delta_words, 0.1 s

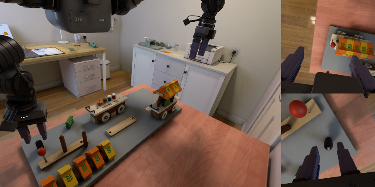R -322 405 339, 0 100 0, -91 0 -42, 36. L 287 155 673, 0 100 0, -67 0 -74, 94. Base. Camera 486, 5 51 86, 100 -9 0

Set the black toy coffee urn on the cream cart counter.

R left 1 down 17 ccw 2 L right 0 B500500500
